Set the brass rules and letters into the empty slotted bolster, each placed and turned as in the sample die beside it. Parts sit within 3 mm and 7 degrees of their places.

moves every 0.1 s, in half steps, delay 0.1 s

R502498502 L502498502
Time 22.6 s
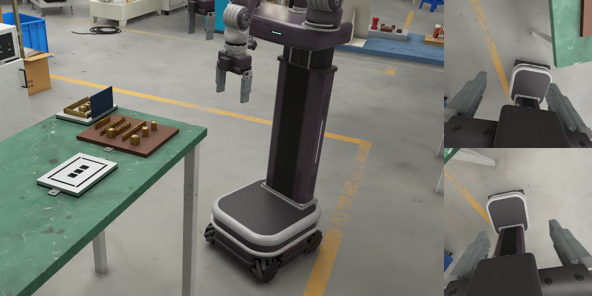C528 R488607670500600500433500574094e511492701 L515627576500600500433500574094e546516608

B501503500
B504510501
B508519501
B512529502
B516539503
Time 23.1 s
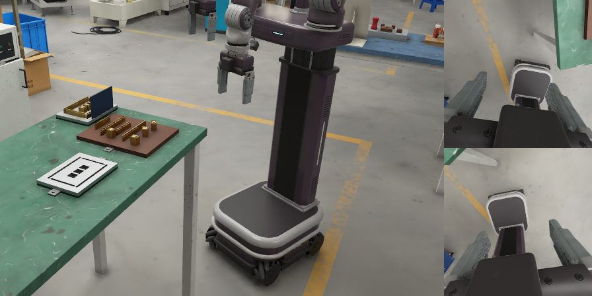C528 R491607663501600500432500574094e514492693 L518627570500600499433501574094e550516600

B519547503
B521553503
B523557504
B525561504
B526564504
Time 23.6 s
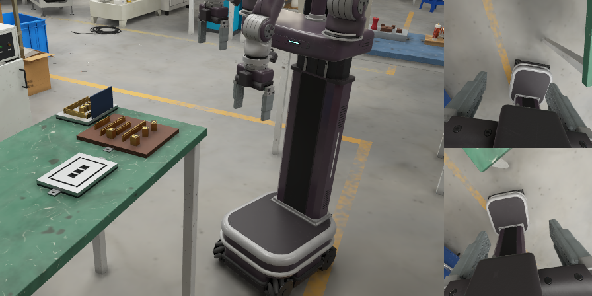C528 R501607636500600500431500573094e522492671 L529627543500600500432500573094e559516578

B526565505
B525563505
B524559504
B522555503
B520549503
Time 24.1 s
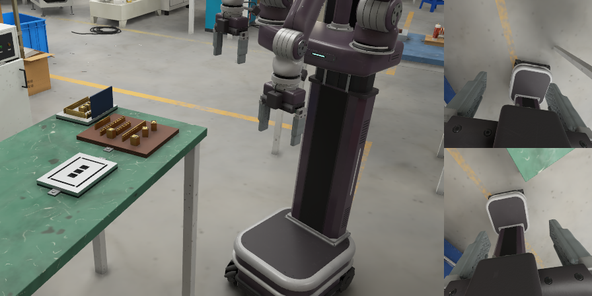C528 R516607598500600501430500572094e538492631 L546628506500600500431500572094e576516538

B517541503
B514533503
R498500506 B510524502
B505514501
B503505500
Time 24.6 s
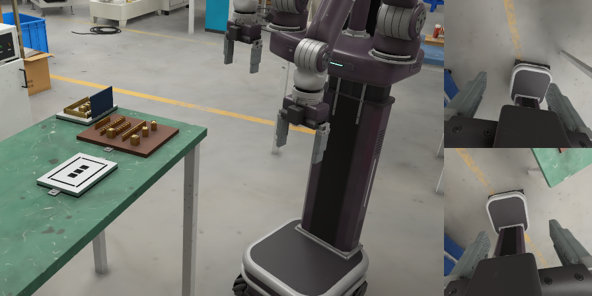C528 R522607581500600501430500571094e544492614 L553628489500600500430500572094e583516523

B507503500
B516506501
B526510502
B536513502
B544516502
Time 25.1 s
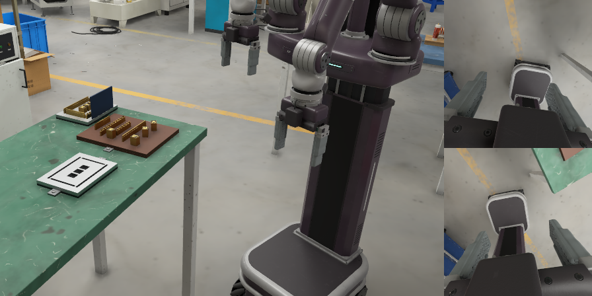C528 R518607572500600500429500571094e539492604 L549627480500600499430500571094e579516512

B551519503
B556522503
B561523504
B563524504
B565525504
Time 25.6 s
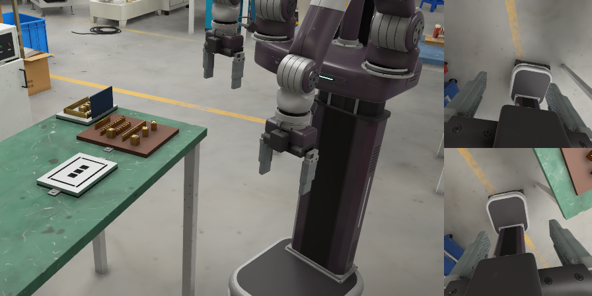C528 R505607541500600500429500570094e526492573 L537627450500600500429500570094e567516482

B564525503
B563524504
B559522504
B554520503
B547518502
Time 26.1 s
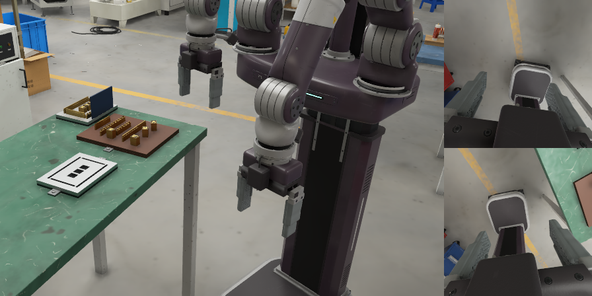C528 R491607508500600501428500569094e513492542 L525628417500600500428500569094e554516451

B540515502
B531512502
B521508502
B511504501
hold
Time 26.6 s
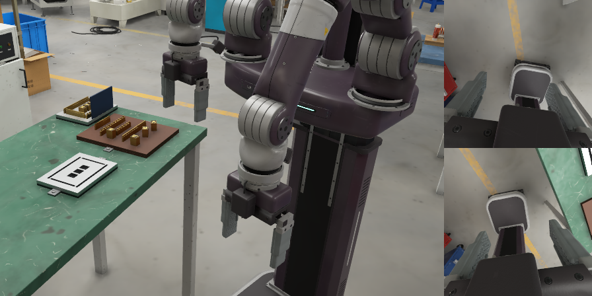C528 R486607493500600501427500569094e507492528 L520628403500600500428500569094e549515437

L500496506
hold
hold
hold
hold
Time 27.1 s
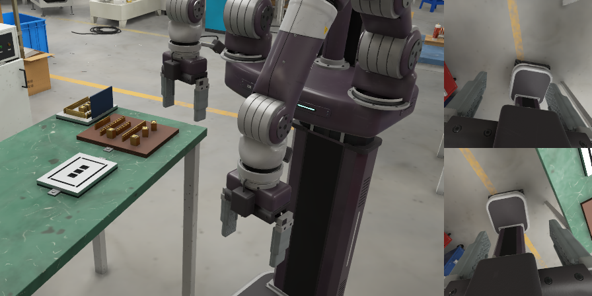C528 R486607494500600500427500569094e507492527 L520627403500600500428500569094e549516436

hold
hold
hold
hold
R494504508500498500460
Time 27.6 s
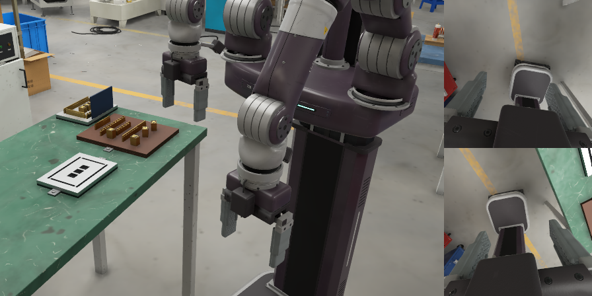C528 R486607494500600500427500569094e507492527 L520627403500600500428500569094e549516436

R484508520500498500460
R470516540500496500460
R456524556500494500464
R446532572500490502500
R442538580500490502500
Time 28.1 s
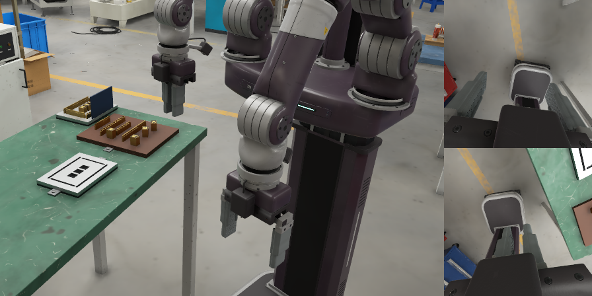C528 R478611502501600500425501566018e502493528 L520627403500600500428500569094e549516436

R444540586502490502500
R444538588502490502500
R448538590502490502500
R450538592502490502500
R454538594502488502500
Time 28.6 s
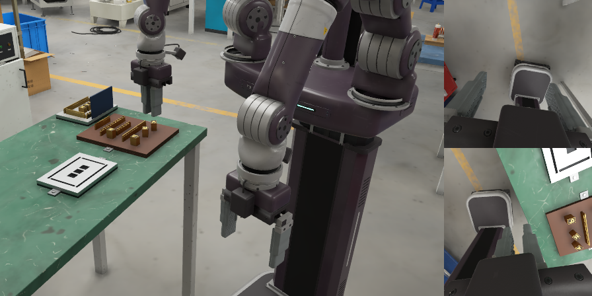C528 R463622524501600499419502558018e488499534 L519627403500600500428500569094e549516436

R456536594502488504500
R458536596502490504500
R462538598504490502500
R466538598504490502500
R468538600502490502500
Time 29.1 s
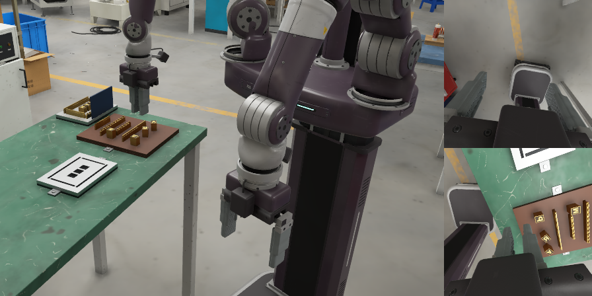C528 R450633551501600499413501549018e472510551 L519627403500600500428500569094e549516436

R472538600502490502500
R476536600504490502500
R482534592504490502500
R486528580502492502500
R492520558502494500500
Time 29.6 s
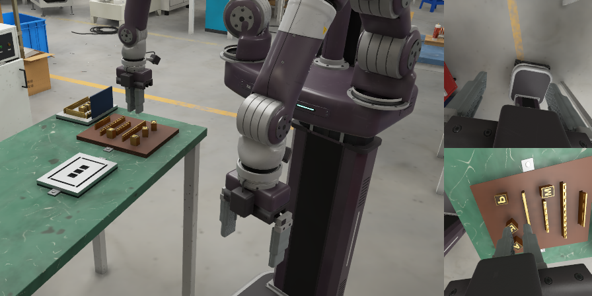C528 R443643574500600499409501542018e466520568 L519627403500600500428500569094e549516436

R498512538502496500500
R500504518
hold
hold
hold
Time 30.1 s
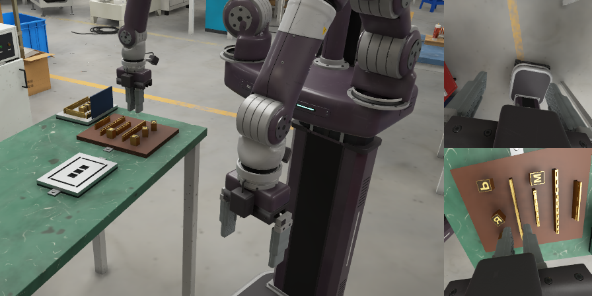C528 R442645579500600499408500540018e466522571 L519627403500600500428500569094e549516436

hold
hold
R504496500
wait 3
R502506500
R502518500
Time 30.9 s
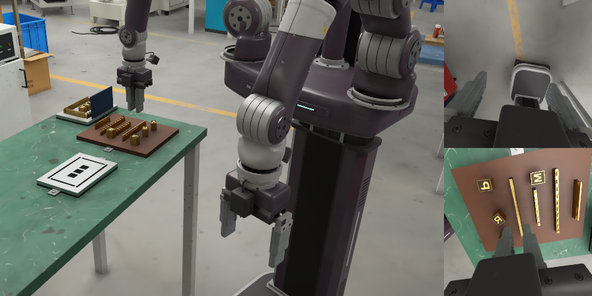C528 R442644579500600500408500540018e466522571 L519627403500600500428500569094e549516436

R502534500
R502548500
R502556500
R502556500
R502540500
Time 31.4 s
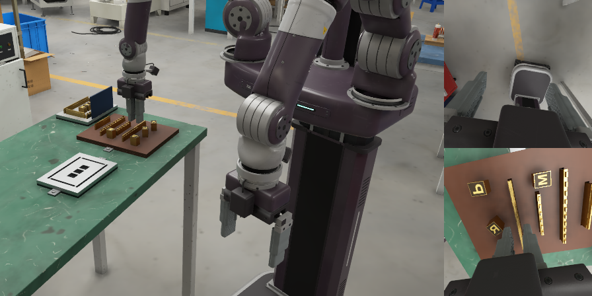C528 R442655579501600499408501540018e462531573 L519627403500600500428500569094e549516436

R502524500
hold
R504502500
hold
hold
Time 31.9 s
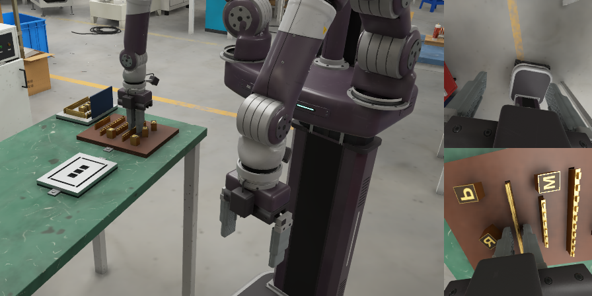C528 R442661579500600500408500540018e460537574 L519627403500600500428500569094e549516436

R502496500500500500482
hold
hold
R502498500
hold
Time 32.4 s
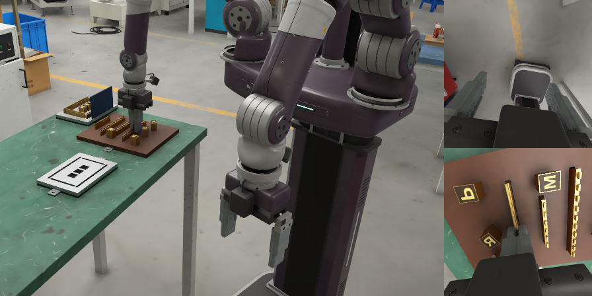C528 R442661579500600500408500540004e460537573 L519627403500600500428500569094e549516436

hold
R502486500
R502470500
R502446498
R500432494
R496440476
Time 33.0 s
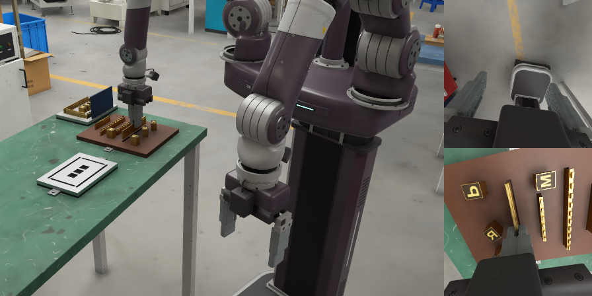C528 R442654579500600500408500540004e463528572 L519627403500600500428500569094e549516436

R492460456
R484480430
R478492410
R474496398
R474498394
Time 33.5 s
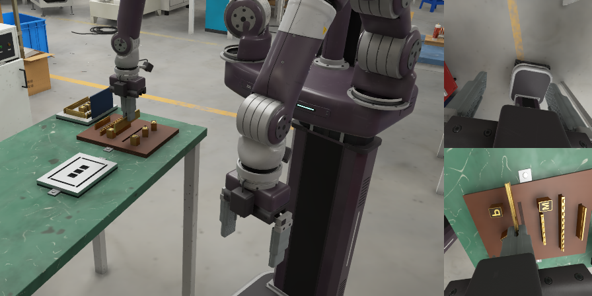C528 R439647565501600500408500540004e462524561 L519627403500600500428500569094e548516436

R474498392
R476496392
R476498392
R474498392
R474500394
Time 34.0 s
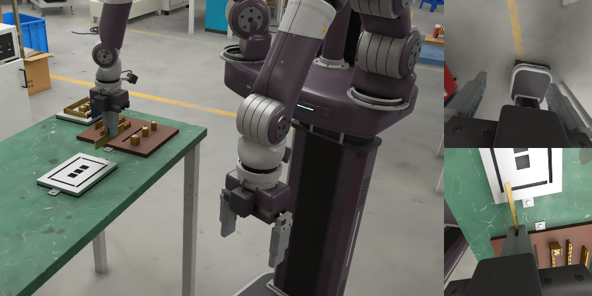C528 R431647535501600501408500540004e459526537 L519627403500600500428500569094e549516436

R478506402
R482522420498498502500
R488536442
R494536468
R498526488
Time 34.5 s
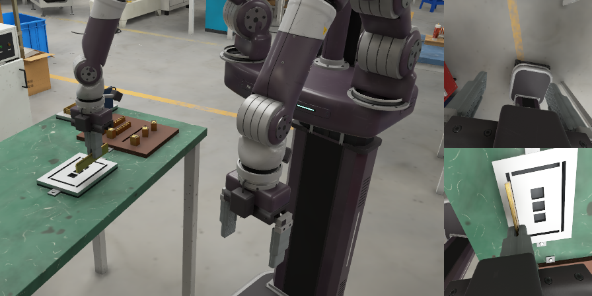C528 R426652514500600501408500539004e457534525 L519627403500600500428500569094e549516436

R500512498
hold
R502498500
hold
hold
R504502502
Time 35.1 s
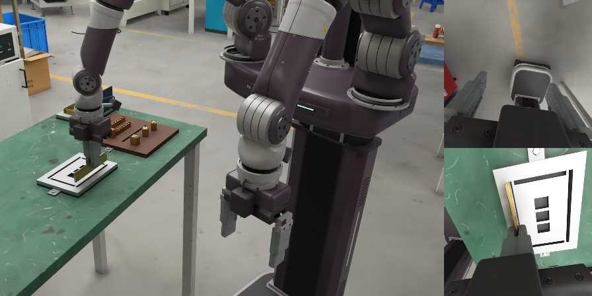C528 R426655513500600500408500539004e456536525 L519627403500600500428500569094e549516436

R504506504
R504508504
R504508502
R502508500
R502508500
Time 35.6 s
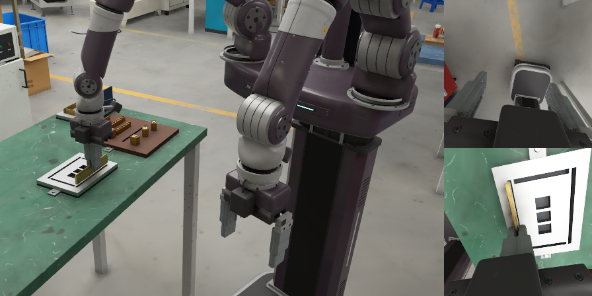C528 R427658513500600500408500539004e455538525 L519627403500600500428500569094e549516436

R502508500
R502508502
R502508502
R502508500
R502504500500500500500
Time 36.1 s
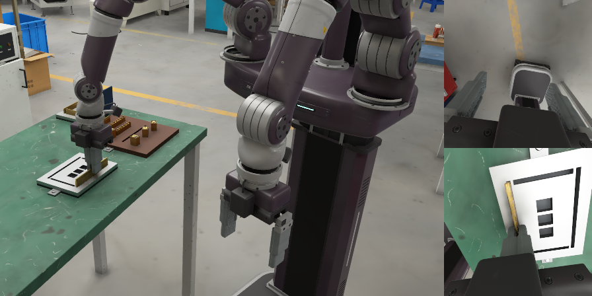C528 R427660513500600500408500539004e455540525 L519627403500600500428500569094e549516436

hold
hold
R502498500500500500514
hold
hold
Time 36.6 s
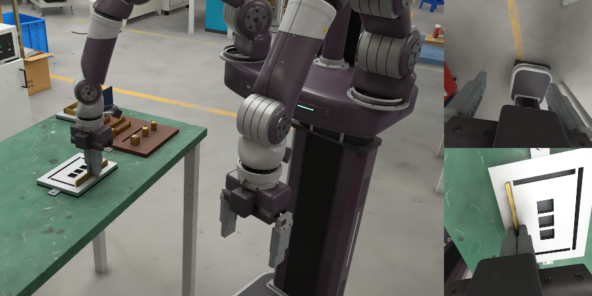C528 R426661513500600500408500539018e455541525 L519627403500600500428500569094e549516436

hold
R504492502
R504480502
R502462506
R500442518
R500442538
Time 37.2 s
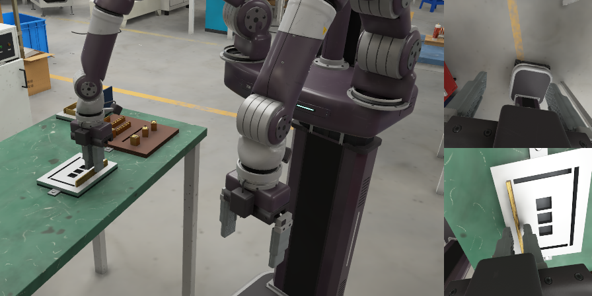C528 R427656514500600500408500539018e456535526 L519627403500600500428500569094e549516436

R500460566
R500480590
R500492606
R498498614
R500500616
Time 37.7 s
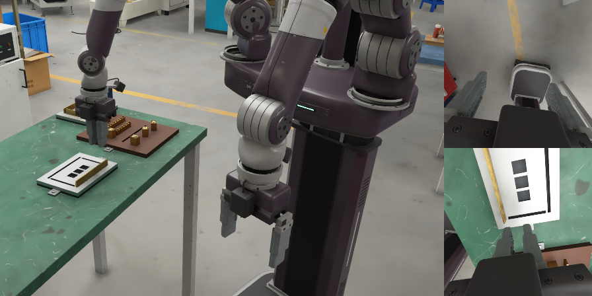C528 R426649532500600499408500539018e456529538 L519627403500600500428500569094e549516436

R500498616
R502498616
R502498616
R500498616
R500500612
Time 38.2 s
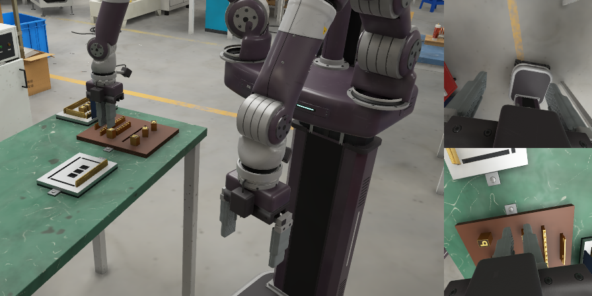C528 R425649562500600499408501539018e456529559 L519627403500600500428500569094e549516436

R500502604
R502508586
R502512560
R502514532
R502508514
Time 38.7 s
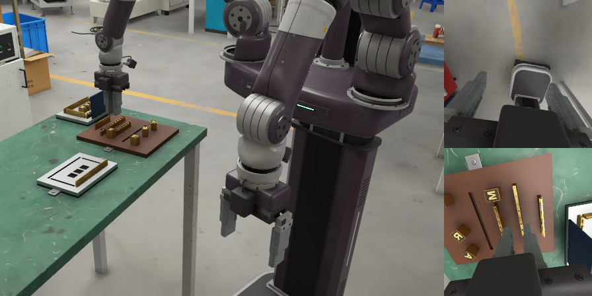C528 R424651586500600499408501539018e457534575 L519627403500600500428500569094e549516436

R502500504502502500500
hold
hold
hold
R502506500
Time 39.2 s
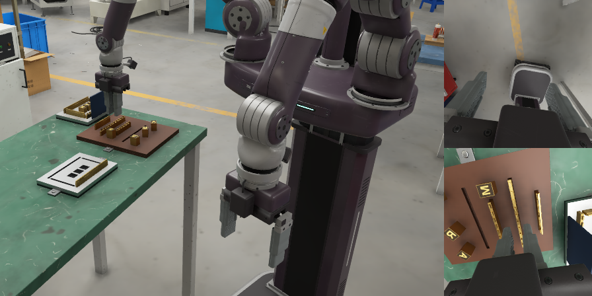C528 R424652587500600500408500540018e457535575 L519627403500600500428500569094e549516436

R502518500
R502530500
R500538500
R502534500
R502522500
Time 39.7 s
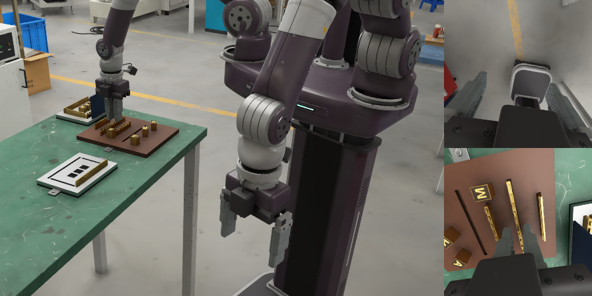C528 R424659587501600500408501540018e455542575 L519627403500600500428500569094e549516436

R504510500
hold
hold
hold
R500496500500500500482
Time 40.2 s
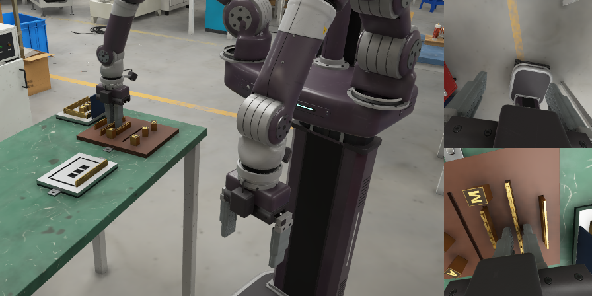C528 R424661587501600500408501540018e455543576 L519627403500600500428500569094e549516436

hold
R502498500
hold
hold
hold
R504484500
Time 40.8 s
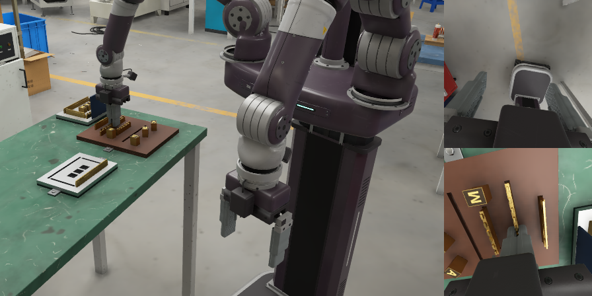C528 R424661587501600500408501540004e455543575 L519627403500600500428500569094e549516436

R504466500
R500442498
R500430490
R494442472
R486462448
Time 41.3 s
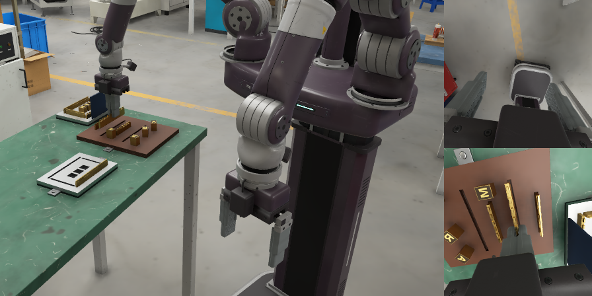C528 R423651586500600500408500540004e457534574 L519627403500600500428500569094e549516436

R478482420
R472492402
R470498392
R470498388
R470496388
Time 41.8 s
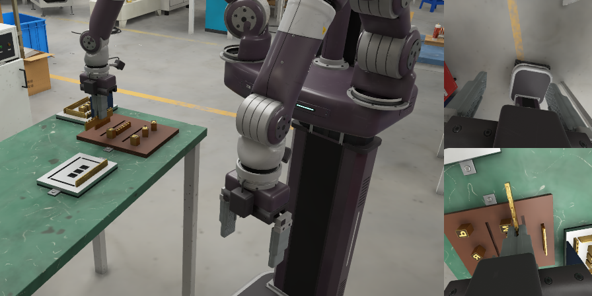C528 R417647562501600501408501540004e454531556 L519627403500600500428500569094e549516436

R470496388
R470498388
R470498390
R474502400
R478508414
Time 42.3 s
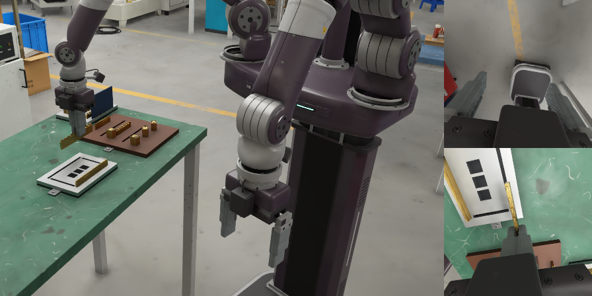C528 R409647533501600501408501540004e451536538 L519627403500600500428500569094e549516436

R484526442
R490542466
R498542486
R500528496
R502512500
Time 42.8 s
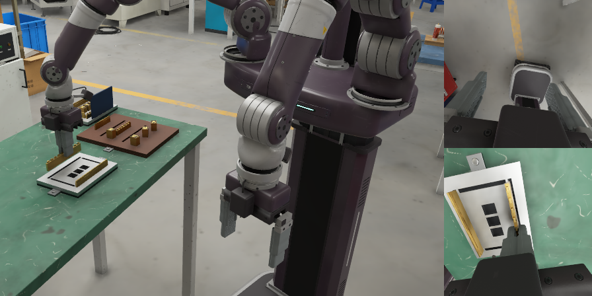C528 R406655522501600500408501540004e449545533 L519627403500600500428500569094e549516436

hold
hold
hold
R502498500
R502502500
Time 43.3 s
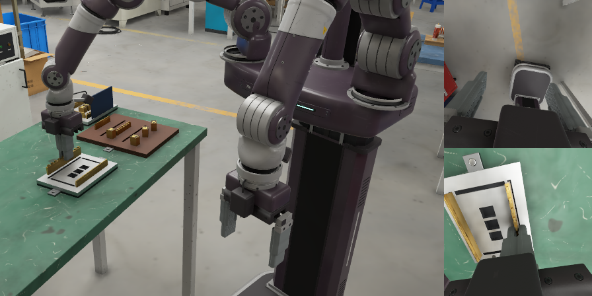C528 R406656522501600500408501540004e448545533 L519627403500600500428500569094e549516436

R502506500
R502508500
R500506500
R500506500
R502508500
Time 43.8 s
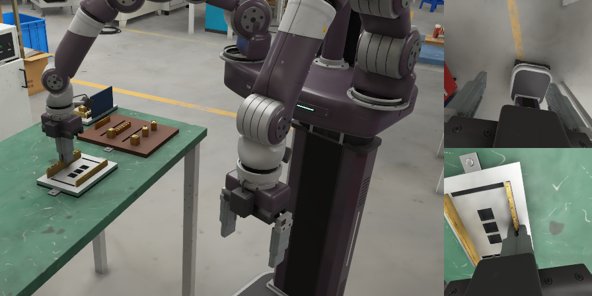C528 R405659522501600500408501540004e448548532 L519627403500600500428500569094e549516436

R504508500
R502506500
R502502500
hold
hold
R504498500500500500514
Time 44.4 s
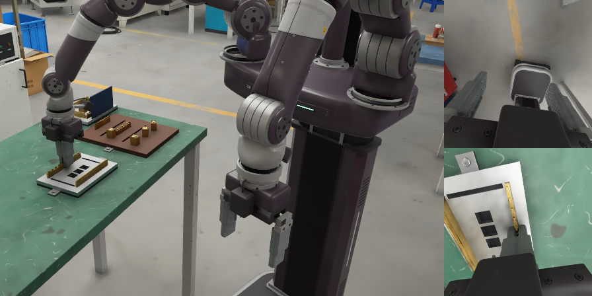C528 R406661522501600500408501540004e448550532 L519627403500600500428500569094e549516436

hold
hold
R502498502
R502492502
R502480500
R502462504
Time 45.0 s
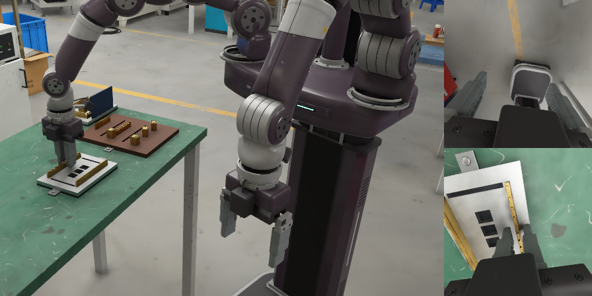C528 R406660522501600500408501540018e448548532 L519627403500600500428500569094e549516436

R504444514
R506442534
R510458558
R514478580
R516490596
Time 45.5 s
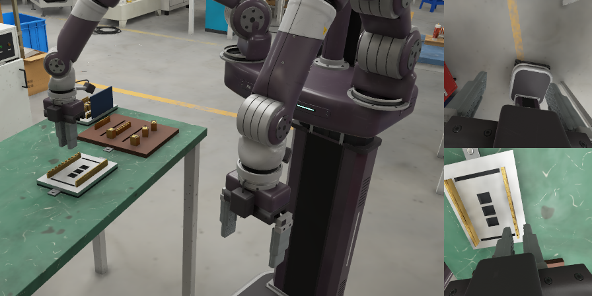C528 R407649531500600500408500540018e450537540 L519627403500600500428500569094e549516436

R516496604
R516498606
R516498608
R518498608
R518498606
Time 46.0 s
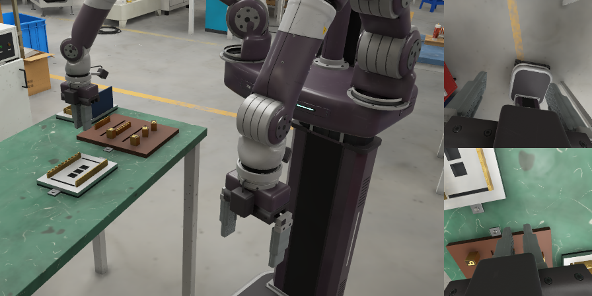C528 R410648558501600499408501540018e451535557 L519627403500600500428500569094e549516436

R518498606
R516500602
R514502592
R512508574502500502500
R510514550
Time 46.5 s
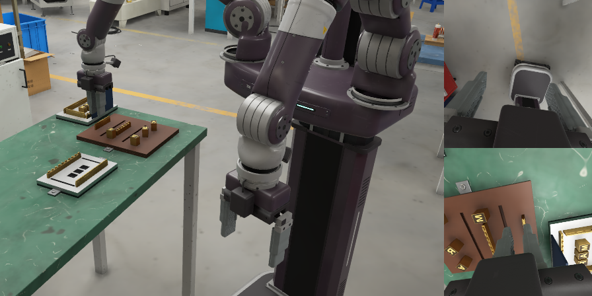C528 R413649584501600499408501540018e454538573 L519627403500600500428500569094e549516436

R506514526
R504506510
hold
hold
hold
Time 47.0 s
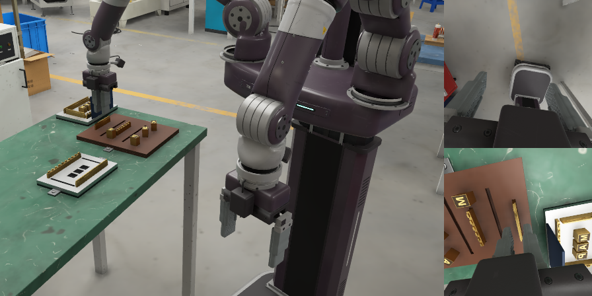C528 R414652589500600500408500540018e454539575 L519627403500600500428500569094e549516436

R502506500
R502516498
R502532498
R500540500
R502534500
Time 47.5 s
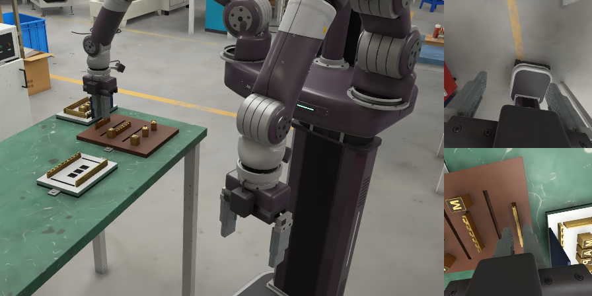C528 R414658589500600500408500540018e453545575 L519627403500600500428500569094e549516436

R502522500
R504510500
hold
R502496500
hold
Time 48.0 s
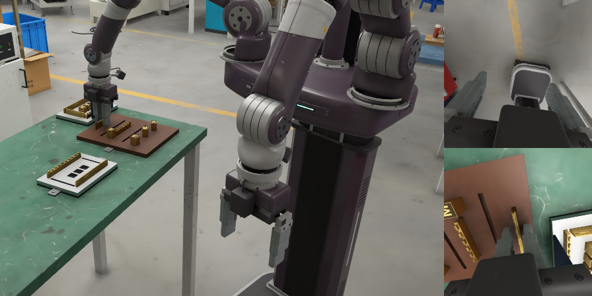C528 R414661589500600500408500540018e452548575 L519627403500600500428500569094e549516436

R502498500500500500482
R502498500
hold
hold
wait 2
R502484500
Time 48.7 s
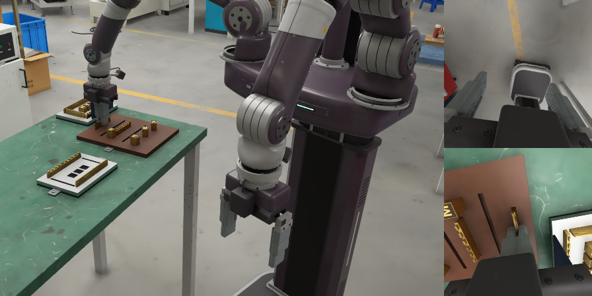C528 R414661589500600500408500540004e452548575 L519627403500600500428500569094e549516436

R502470500
R502448494500496500500
R504434484500488500500
R508440464500472500500
R510458444500458498500
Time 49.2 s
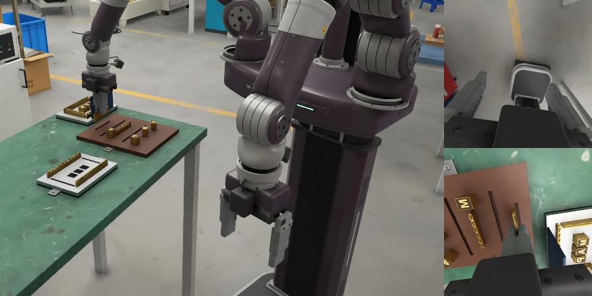C528 R414649585499600500405499531004e454536572 L519627403500600500428500569094e549516436

R510478422500442498500
R512492408498430498500
R514498400498424500500
R514496398498422500500
R514498398498424500500
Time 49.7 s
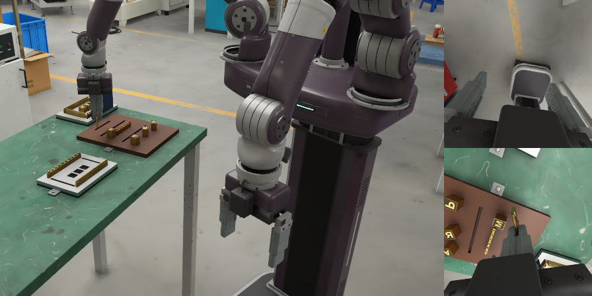C528 R417647564500600501403500476004e454531561 L519627403500600500428500569094e549516436

R514498400498424500500
R514498400498424500500
R514498400498424500500
R512504412500434500500
R510512428500446500500
